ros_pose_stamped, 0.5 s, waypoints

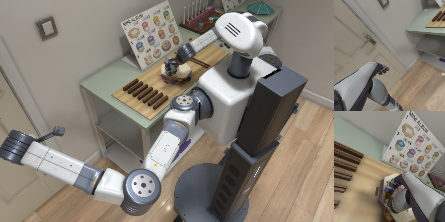R 501 -43 67, 0 1 -100, 100 -7 0, 13, tips 13 31 124, 24 60 125, 7 60 125, -10 42 56, -22 42 51. L 229 702 224, 0 0 -100, -100 0 0, 96, tips 15 12 123, 21 -106 124, 4 -106 125, -13 -107 122, -28 -104 102. Base. Camera -374 631 925, 55 -41 -72, -58 -81 1
right_pose: {position: {x: 0.5009, y: -0.0432, z: 0.0672}, orientation: {x: -0.732, y: -0.682, z: -0.001, w: 0.003}}
right_gripper: {position: 0.0135}
right_thumb: {thumb_x: 0.0135, thumb_y: 0.0313, thumb_z: 0.1238}
right_index: {index_x: 0.0241, index_y: 0.0599, index_z: 0.1246}
right_middle: {middle_x: 0.0067, middle_y: 0.0595, middle_z: 0.1249}
right_ring: {ring_x: -0.0102, ring_y: 0.0420, ring_z: 0.0562}
right_little: {little_x: -0.0220, little_y: 0.0416, little_z: 0.0509}
left_pose: {position: {x: 0.2287, y: 0.7022, z: 0.2235}, orientation: {x: -0.707, y: 0.707, z: 0.001, w: 0.000}}
left_gripper: {position: 0.0960}
left_thumb: {thumb_x: 0.0150, thumb_y: 0.0120, thumb_z: 0.1231}
left_index: {index_x: 0.0211, index_y: -0.1056, index_z: 0.1242}
left_middle: {middle_x: 0.0040, middle_y: -0.1062, middle_z: 0.1253}
left_ring: {ring_x: -0.0126, ring_y: -0.1069, ring_z: 0.1215}
left_little: {little_x: -0.0282, little_y: -0.1044, little_z: 0.1022}
base: {forward: 0.0000, left: 0.0000, turn_left: 0.000}

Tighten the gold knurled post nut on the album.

right_pose: {position: {x: 0.5015, y: -0.0421, z: 0.0682}, orientation: {x: -0.978, y: -0.211, z: 0.002, w: -0.001}}
right_gripper: {position: 0.0000}
right_thumb: {thumb_x: 0.0169, thumb_y: 0.0469, thumb_z: 0.1189}
right_index: {index_x: 0.0225, index_y: 0.0529, index_z: 0.1220}
right_middle: {middle_x: 0.0061, middle_y: 0.0523, middle_z: 0.1216}
right_ring: {ring_x: -0.0102, ring_y: 0.0421, ring_z: 0.0561}
right_little: {little_x: -0.0215, little_y: 0.0413, little_z: 0.0513}
left_pose: {position: {x: 0.2287, y: 0.7029, z: 0.2231}, orientation: {x: -0.707, y: 0.707, z: 0.000, w: 0.000}}
